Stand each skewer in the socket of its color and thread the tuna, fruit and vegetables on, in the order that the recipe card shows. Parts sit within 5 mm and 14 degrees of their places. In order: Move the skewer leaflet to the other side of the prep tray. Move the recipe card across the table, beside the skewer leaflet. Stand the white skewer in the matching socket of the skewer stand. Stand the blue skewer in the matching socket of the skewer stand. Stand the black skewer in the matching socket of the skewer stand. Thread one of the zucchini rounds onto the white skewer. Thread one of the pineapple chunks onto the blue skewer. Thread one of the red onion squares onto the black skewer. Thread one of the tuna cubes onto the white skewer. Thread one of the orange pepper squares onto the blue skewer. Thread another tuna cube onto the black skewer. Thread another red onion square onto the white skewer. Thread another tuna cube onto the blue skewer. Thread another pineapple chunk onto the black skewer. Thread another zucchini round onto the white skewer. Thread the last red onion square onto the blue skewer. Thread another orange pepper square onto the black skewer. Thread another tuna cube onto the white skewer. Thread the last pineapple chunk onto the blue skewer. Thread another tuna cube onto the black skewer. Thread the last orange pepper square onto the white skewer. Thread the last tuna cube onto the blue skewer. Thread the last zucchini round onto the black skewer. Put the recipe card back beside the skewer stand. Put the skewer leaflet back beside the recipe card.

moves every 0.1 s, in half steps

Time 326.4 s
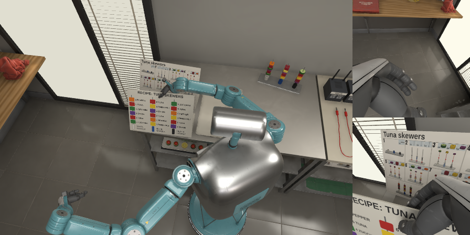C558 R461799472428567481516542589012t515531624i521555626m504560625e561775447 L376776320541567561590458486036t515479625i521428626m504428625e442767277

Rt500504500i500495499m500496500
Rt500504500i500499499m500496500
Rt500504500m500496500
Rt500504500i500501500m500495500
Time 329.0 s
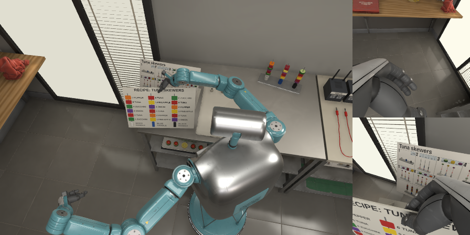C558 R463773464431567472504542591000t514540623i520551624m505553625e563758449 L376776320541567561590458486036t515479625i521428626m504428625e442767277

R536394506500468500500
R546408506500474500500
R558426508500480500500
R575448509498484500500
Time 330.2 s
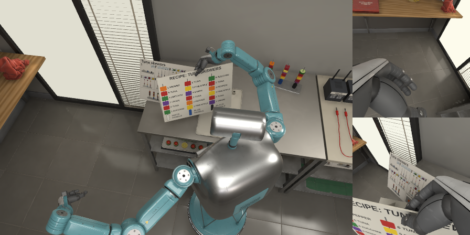C558 R517749469440567457482541589000t515540623i520551625m505553625e606755460 L376776320541567561589458486036t515479625i521428626m504428625e441767277

R616502511498502498500
R616504511
R616506511
R614512510500504498500e597514466
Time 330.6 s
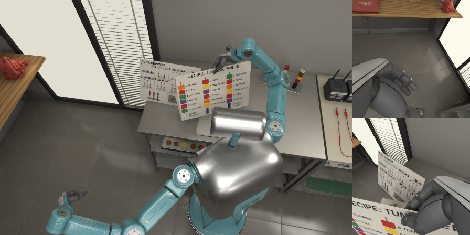C558 R542750471440567457483542589000t515540623i520551625m505553625e625760457 L376776320541567561590458486036t515479625i521428626m504428625e441767277

R614518510500506498500
R613522508498508500500
R612530510498508500500
R610532511500510498500
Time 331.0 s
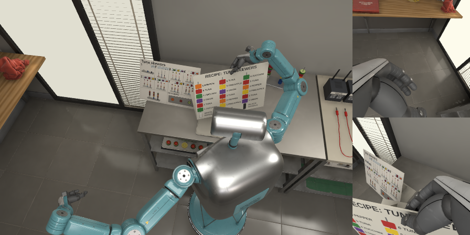C558 R565755473437567460488542590000t515540623i520551625m505553625e646763446 L376776320541567561590458486036t515479625i521428626m504428625e442767277

R609534509500510498500
R609534507500512498500
R609536509500512500500
R609536509498512500500
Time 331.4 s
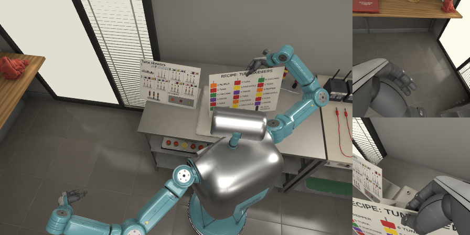C558 R588762475434567466495542591000t515540623i520551625m505553625e665760426 L376776320541567561590458486036t515479625i521428626m504428625e442767277

R609536509498512498500e550456397
R609534509500512498500
R611534508500510500500
R611536508500510500500
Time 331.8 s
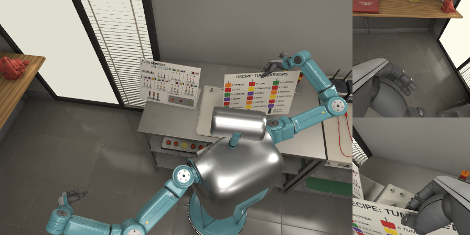C558 R611770477432567471503542591000t515540623i520551625m505553625e674751406 L376776320541567561590458486036t515479625i521428626m504428625e442767277

R609536509500512498500
R609536509500512498500
R609536509500512498500
R609536507500512498500
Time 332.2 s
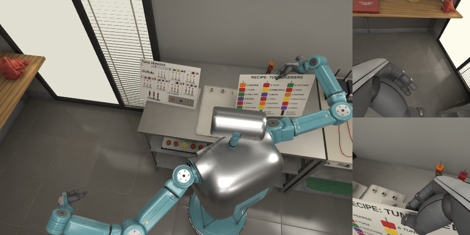C558 R631777479430567476509542590000t515540623i520551625m505553625e675749397 L376776320541567561590458486036t515479625i521428626m504428625e442767277

R607536507500512500500t509533482i499479488
R607536509500512500500
R601536508500510498500
R570540506500506498500
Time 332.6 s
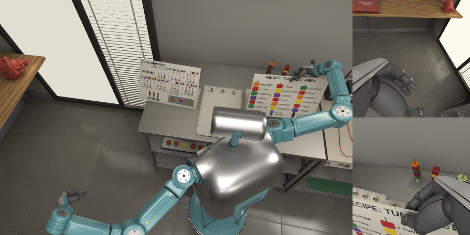C558 R657786481428567483518542589000t515540623i521551624m505552625e676751396 L376776320541567561590458486036t515479625i521428626m504428625e442767277

R535544502
R511542506498502498500
R504534513
R504524520
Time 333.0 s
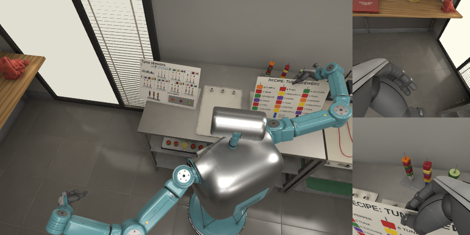C558 R662795482428567483519543588000t515540623i521551624m505552625e676753398 L376776320541567561590458486036t515479625i521428626m504428625e442767277

R505516526
R505516528500500500500
R505514528
R504510520
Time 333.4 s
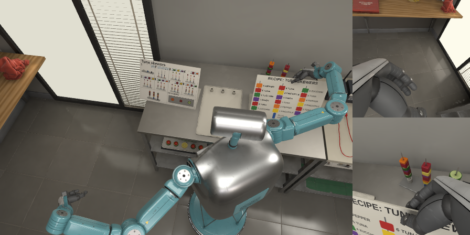C558 R663798487428567483519543588000t516540623i521551625m505552624e674755405 L376776320541567561590458486036t515479625i521428626m504428625e442767277

R503506514
hold
hold
hold
R500500500t504518493i499489495m500494497
